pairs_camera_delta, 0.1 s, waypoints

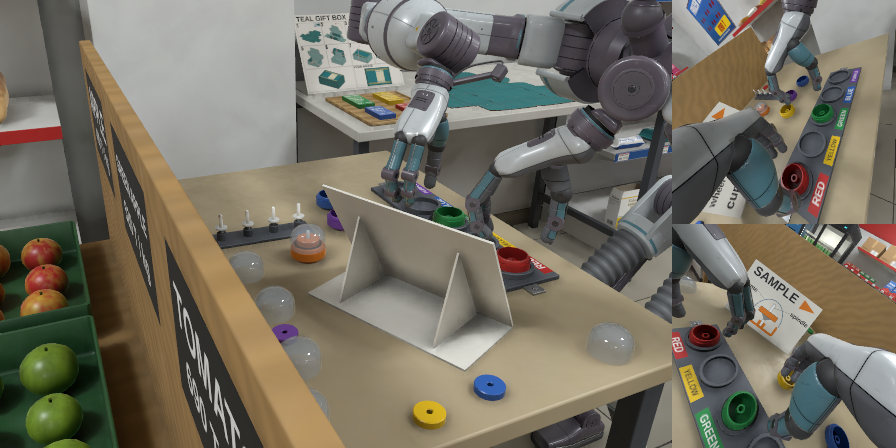R 140 -64 1071, -1 90 43, -58 34 -74, 68, tips 21 14 153, 30 102 154, 5 102 154. L 271 6 937, -1 90 43, 97 12 -23, 68, tips 21 -14 153, 30 -101 155, 6 -102 155. Base. Camera 477, 1 -90 -43

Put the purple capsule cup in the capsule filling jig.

R: position x=-59 y=-2 z=+3 rotation rx=-0.1 ry=-8.7 rz=-4.1 grip=+1 thumb thumb_x=+0 thumb_y=-1 thumb_z=+0 index index_x=+0 index_y=+0 index_z=+0 middle middle_x=+0 middle_y=+0 middle_z=+0 | L: position x=-1 y=-6 z=-3 rotation rx=+0.4 ry=-0.7 rz=-0.5 grip=+1 thumb thumb_x=+0 thumb_y=+0 thumb_z=+0 index index_x=+0 index_y=+0 index_z=+0 middle middle_x=+0 middle_y=-1 middle_z=+0 | base forward=+0 left=+0 turn_left=+0.0
